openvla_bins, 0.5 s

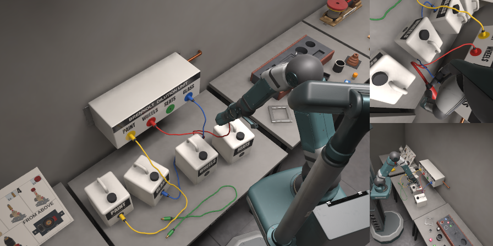R 187 -27 1496, 27 -12 96, -87 39 29, 3, tips 21 34 106, 19 59 108, 6 45 63. Base. Camera 1469, 0 -61 -79

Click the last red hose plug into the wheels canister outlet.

138 214 131 112 124 78 0 128 128 128 128 128 128 128 128 128 128 128 128
